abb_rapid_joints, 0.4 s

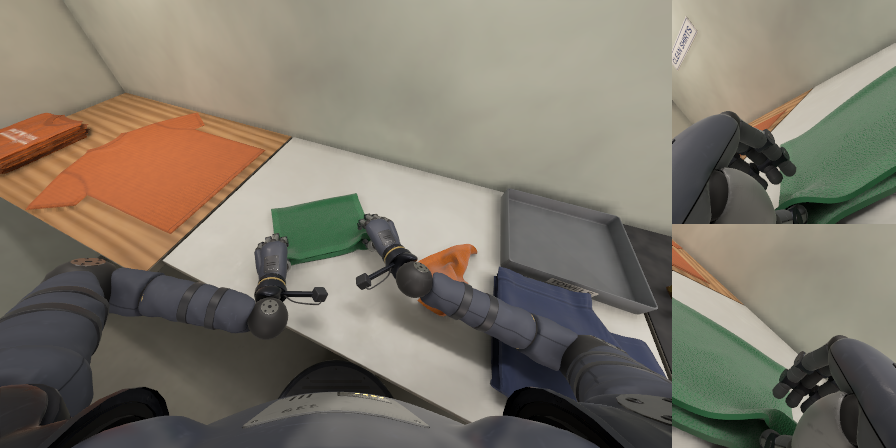R joints 21 42 -58 121 -24 -48 71, 508 -82 36, 55 22 -80, 77 23 59, 28, tips 15 25 124, 21 68 125, 4 68 125, -12 68 122, -27 70 109. L joints 54 41 -108 129 -29 -102 109, 449 141 33, 59 6 -80, -79 -16 -59, 26, tips 14 -26 124, 21 -66 125, 4 -67 125, -13 -66 122, -28 -69 109. Torso joints 662. Base. Head 0 52. Camera 126 0 567, 62 0 -78, 0 -100 0
T_ROB_R: MoveAbsJ [20.9,41.9,-58.4,121.0,-24.5,-47.7,71.4], vmax, fine, tool0;
T_ROB_R: g_MoveTo 28.3;
T_ROB_R: Set_thumb [14.7,24.7,124.2];
T_ROB_R: Set_index [20.8,68.0,124.9];
T_ROB_R: Set_middle [3.9,67.9,125.0];
T_ROB_R: Set_ring [-12.4,68.2,121.7];
T_ROB_R: Set_little [-27.5,69.6,109.3];
T_ROB_L: MoveAbsJ [54.1,40.9,-108.3,129.2,-28.6,-102.3,109.0], vmax, fine, tool0;
T_ROB_L: g_MoveTo 26.2;
T_ROB_L: Set_thumb [14.4,-25.5,124.4];
T_ROB_L: Set_index [20.7,-66.2,125.4];
T_ROB_L: Set_middle [3.9,-67.2,125.5];
T_ROB_L: Set_ring [-12.6,-66.5,121.6];
T_ROB_L: Set_little [-27.7,-69.1,109.3];
Set_torso [662.0];
Set_base [0.0,0.0,0.0];
Set_head [0.0,51.6];

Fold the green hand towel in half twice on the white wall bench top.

T_ROB_R: MoveAbsJ [22.7,44.1,-59.8,125.3,-17.0,-52.7,68.6], vmax, fine, tool0;
T_ROB_R: g_MoveTo 42.3;
T_ROB_R: Set_thumb [14.6,16.9,124.3];
T_ROB_R: Set_index [20.8,77.0,124.9];
T_ROB_R: Set_middle [3.9,76.9,125.0];
T_ROB_R: Set_ring [-12.4,77.7,121.7];
T_ROB_R: Set_little [-27.2,79.3,109.3];
T_ROB_L: MoveAbsJ [54.3,40.8,-107.3,133.2,-23.5,-104.3,107.8], vmax, fine, tool0;
T_ROB_L: g_MoveTo 40.7;
T_ROB_L: Set_thumb [15.1,-16.3,124.4];
T_ROB_L: Set_index [20.8,-76.9,125.2];
T_ROB_L: Set_middle [3.8,-76.4,125.0];
T_ROB_L: Set_ring [-12.6,-77.5,121.7];
T_ROB_L: Set_little [-27.7,-79.5,109.4];
